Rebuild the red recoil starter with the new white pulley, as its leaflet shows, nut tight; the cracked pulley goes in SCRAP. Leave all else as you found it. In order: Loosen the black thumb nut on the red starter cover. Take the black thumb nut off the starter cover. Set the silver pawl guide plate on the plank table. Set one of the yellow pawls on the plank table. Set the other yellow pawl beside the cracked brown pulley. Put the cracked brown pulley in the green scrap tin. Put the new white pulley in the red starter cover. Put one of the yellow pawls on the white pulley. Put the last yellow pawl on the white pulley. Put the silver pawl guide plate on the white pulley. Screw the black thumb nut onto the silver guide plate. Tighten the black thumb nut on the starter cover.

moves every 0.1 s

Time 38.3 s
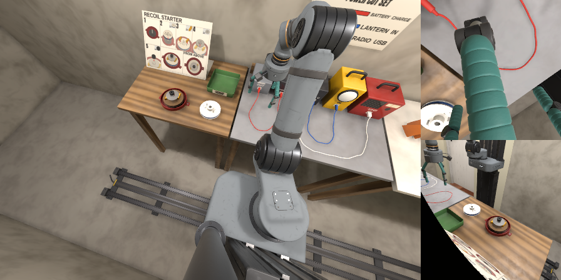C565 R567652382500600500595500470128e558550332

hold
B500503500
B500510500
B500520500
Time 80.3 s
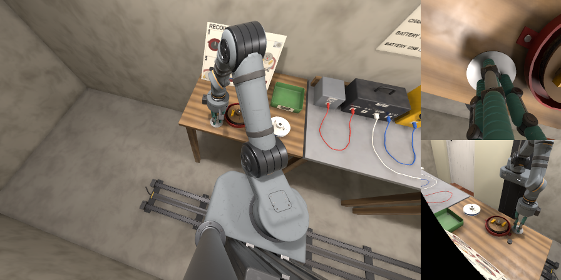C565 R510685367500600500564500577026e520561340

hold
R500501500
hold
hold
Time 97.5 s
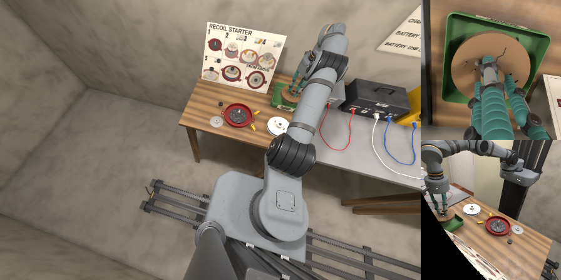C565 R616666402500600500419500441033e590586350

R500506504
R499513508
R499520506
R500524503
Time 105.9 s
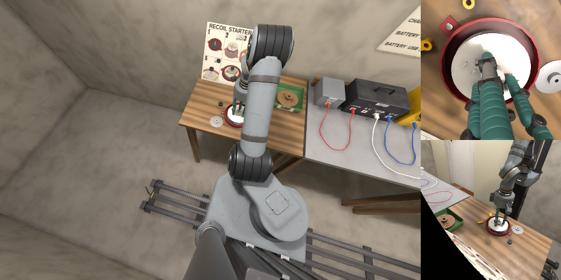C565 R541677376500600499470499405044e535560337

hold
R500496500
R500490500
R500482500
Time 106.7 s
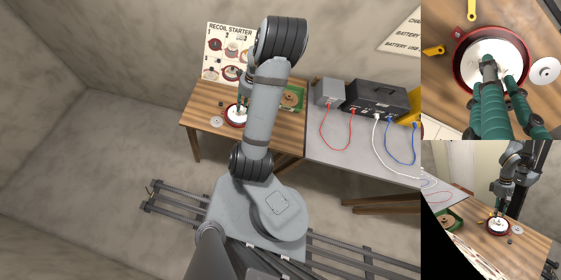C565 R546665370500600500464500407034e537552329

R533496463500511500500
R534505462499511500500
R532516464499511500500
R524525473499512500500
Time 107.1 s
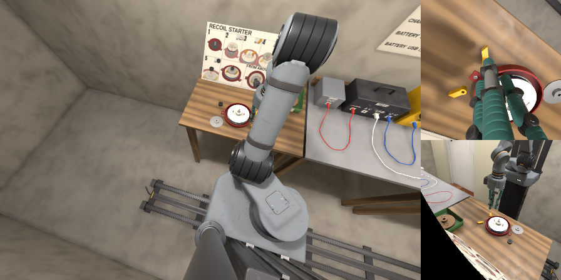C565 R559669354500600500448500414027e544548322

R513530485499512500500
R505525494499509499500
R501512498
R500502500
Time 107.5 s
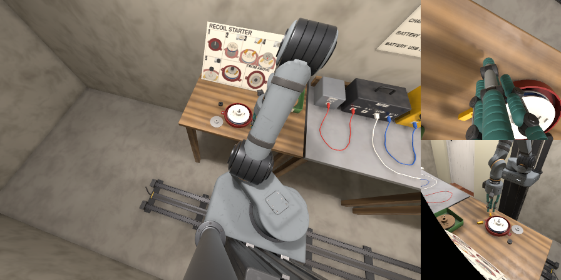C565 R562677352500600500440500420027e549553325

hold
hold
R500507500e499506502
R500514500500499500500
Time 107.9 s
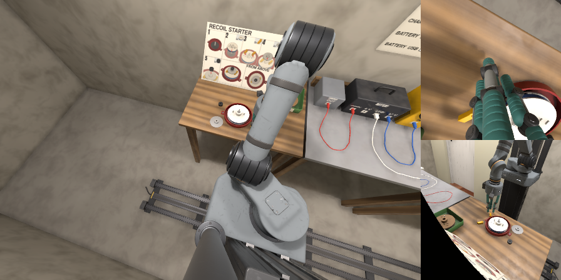C565 R562678352500600499440500420027e548554326

R500516500
R501515501
R500510500
R500504499500500500485
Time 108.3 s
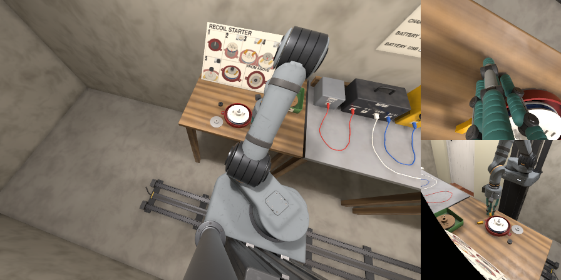C565 R562685352500600499440500420027e550558329

hold
R500500500
hold
hold
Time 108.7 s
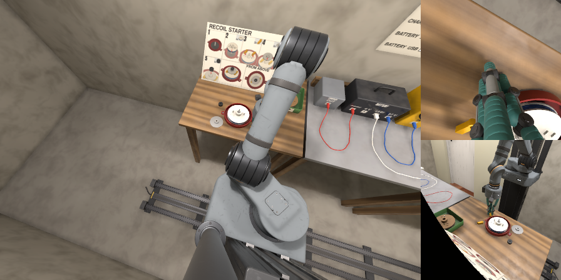C565 R562685352500600499440500420015e550558330

hold
R500495500
R500487500500501500500
R499478501500506500500
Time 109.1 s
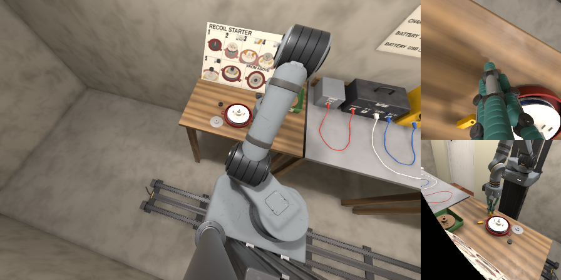C565 R562682352500600500440500420015e549557328

R497471502500512500500
R493466505500515500500
R487466508500516500500
R478475513499516500500
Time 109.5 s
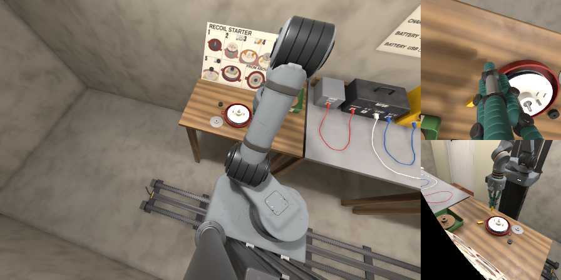C565 R557667355501600500423501437015e543549320

R470485518499516501500
R466494521500516500500
R464499522500515500500
R464501521500515500500
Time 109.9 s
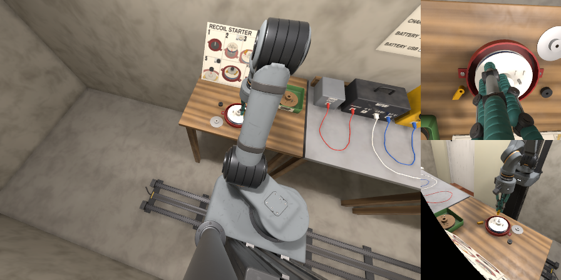C565 R545664362501600499411500454015e534550322

R465503521501515501500
R471509518501515501500
R477515514501515500500
R487518508501509500500
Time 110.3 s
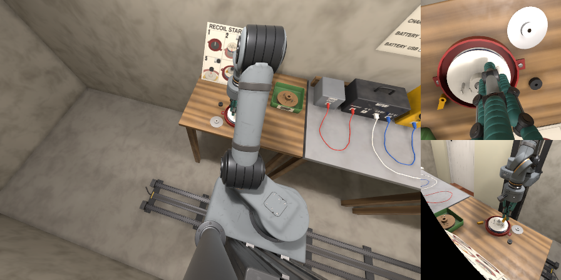C565 R531669370501600499403500477015e527555328

R496517502
R501510500
hold
hold
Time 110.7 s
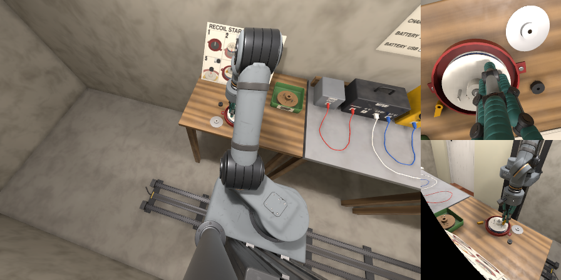C565 R531673371500600499402500478015e527558330

R499499500500500500500
R500500500
R500501500
R500503500
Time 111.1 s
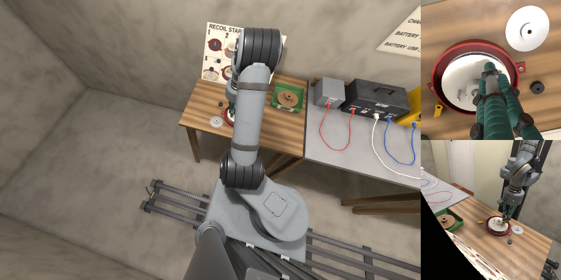C565 R531673371500600499402500478015e527558330

R500505500
R500508500
R500510500
R500509499
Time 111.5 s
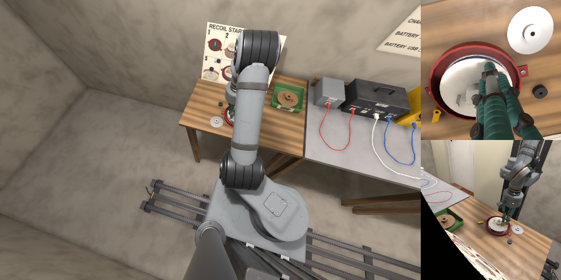C565 R531677371500600499402500478015e527560331

R500505500
hold
hold
R500501500500500500510
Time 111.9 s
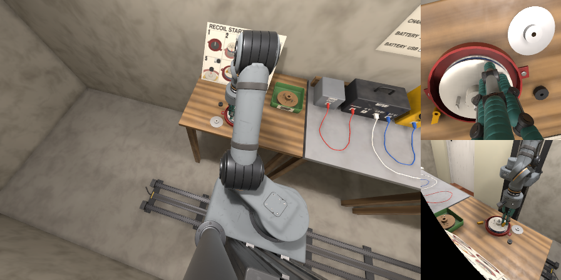C565 R531677371500600499402500478015e527560332

R500501500500500500505
hold
hold
R500494500
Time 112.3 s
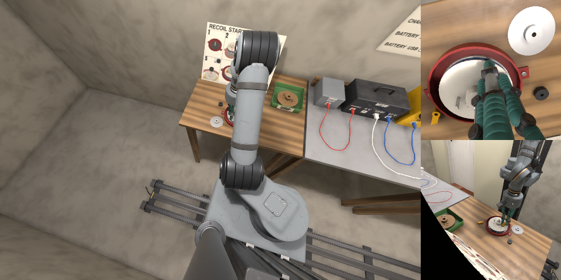C565 R531677371500600499402500478020e527560332

R500482500
R502475501500495500507
R507476502500485500500
R516482505500473500500
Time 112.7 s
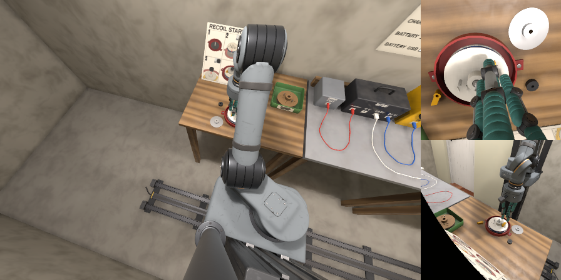C565 R533667371501600500407501463027e528555328

R525488508499461500500
R530493510499454500500
R532497511500451501500
R533499511500451501500
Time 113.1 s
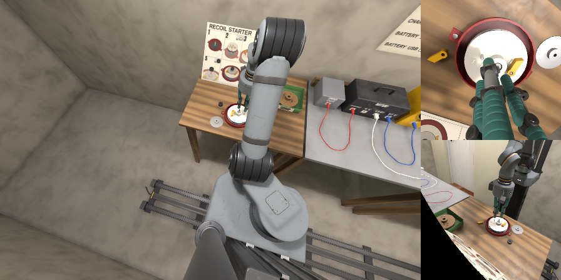C565 R544665375500600500444500417027e537554331

R533500511500452500500
R533501511500452500500
R533501511500451500500
R532503511500451500500
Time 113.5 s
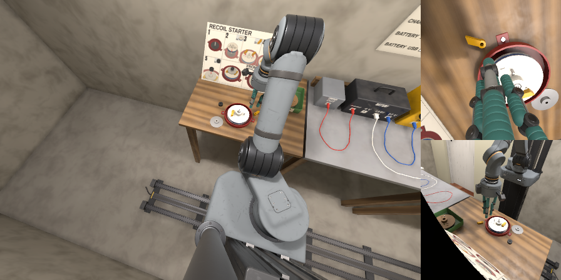C565 R559665380500600499515499401027e548555335

R531508510500452500500
R526516508500452501500
R519523506501452501500
R511525504501457500500
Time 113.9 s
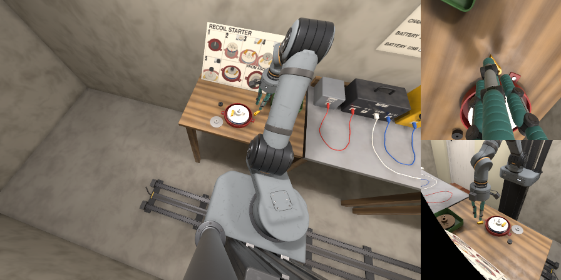C565 R570673383500600499582500443027e558560341

R504521501501467500500
R501513500500479500500
R500505500500491500500
hold
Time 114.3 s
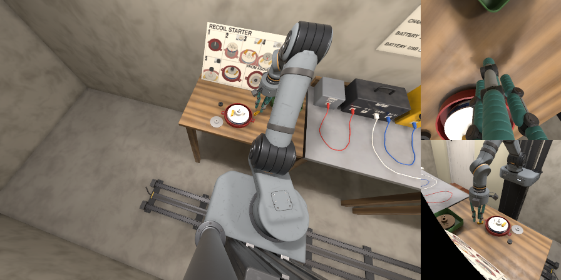C565 R571678384500600499594500466027e560563344

hold
R501506500
R501513500500500500500
R501516500
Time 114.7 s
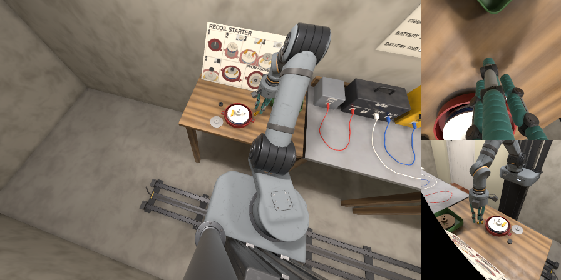C565 R571681384500600499594500466027e560565345

R500515500
R500510500
R500504500500500500485
R500501500
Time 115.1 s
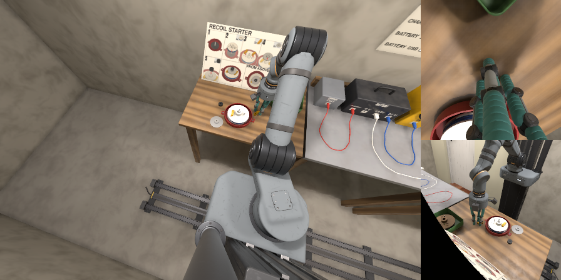C565 R571685384500600499594500466026e561567347

hold
hold
hold
hold
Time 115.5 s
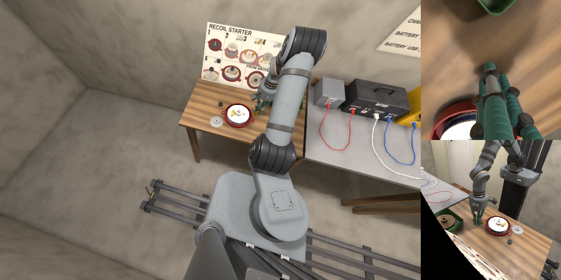C565 R571685384500600499594500466015e561567347

R500494500
R500487500501498500500
R499480500500493500500
R498475499499488500500
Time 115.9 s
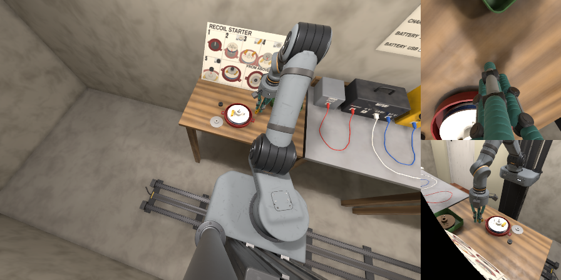C565 R571678384500600500596500473015e560564345

R495470499500486500500
R490469498500486500500
R481473497499485500500
R474480496499485500500e480490489
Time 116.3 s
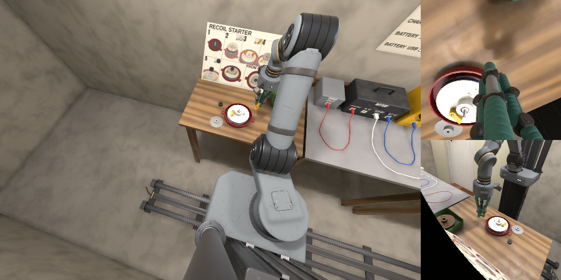C565 R565666383500600500600500495015e557556339

R468490495499485500500
R466499494499486500500
R471509495500486500500
R479516496500486500500
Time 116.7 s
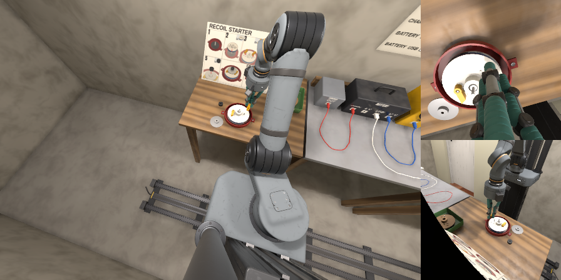C565 R553665381501600500599499515015e548554337

R488518498500491501500
R496516500
R500510500
hold
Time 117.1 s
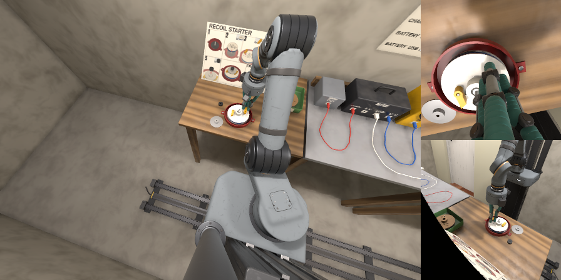C565 R550672380500600500597500523015e546557339

hold
hold
R500501501
R500502502
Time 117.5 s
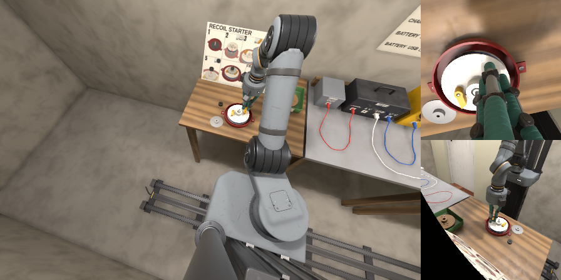C565 R550672380500600500597500522015e546557340

R500505502
R500509501
R500510500
R500509500
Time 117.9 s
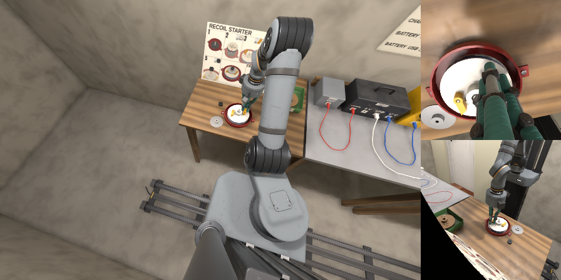C565 R550676381500600500597500522015e546559341

R500505500
hold
R500500500
hold
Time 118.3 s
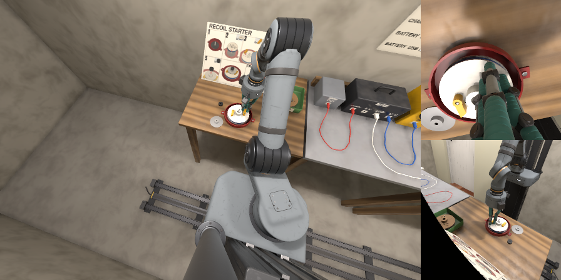C565 R550677381500600500597500522015e546560342

R500500500500500500510
R500500500500500500505
hold
hold
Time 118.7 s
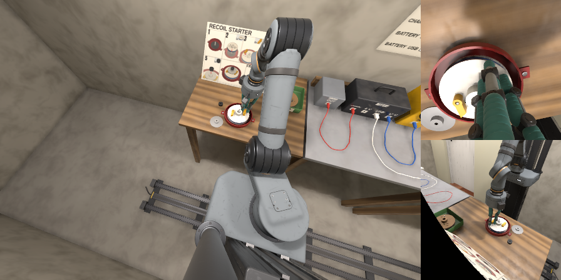C565 R550677381500600500597500522020e546560342

R500498500
R500488500
R498478499500499500520
R488473495500493500500
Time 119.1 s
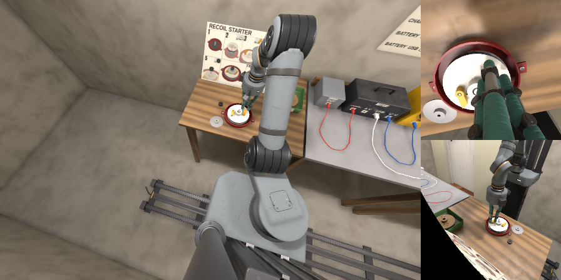C565 R549670380500600500597500524024e546557339

R475474491499486500500
R461483487499482499500
R452494484499481499500
R447499483500481500500
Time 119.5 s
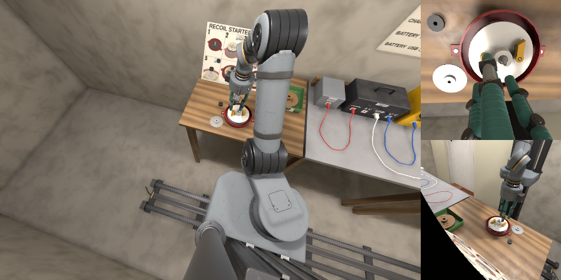C565 R532664375501600500587499549040e537551333

R448502483500482501500
R452511483499482501500
R459521485499482500500
R473529491500482500500
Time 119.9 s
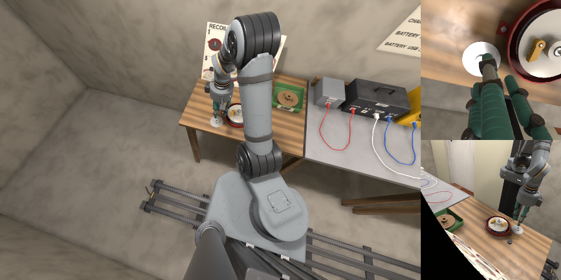C565 R512671368501600499570500571040e523552331

R487530496500483501500
R497519499500490501500
R501506500500497501500
hold
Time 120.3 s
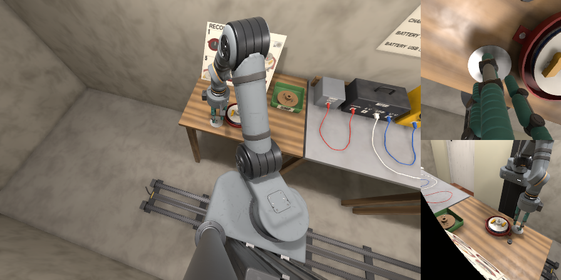C565 R510677367500600499560500580040e520556335

hold
R500506500
R500513500
R500516500
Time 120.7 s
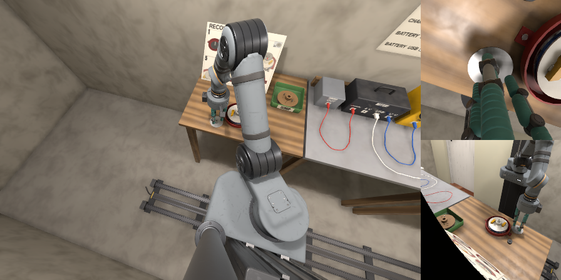C565 R510681367500600499560501580040e520558336

R500515500
R500509499
R500504500501500500460
hold
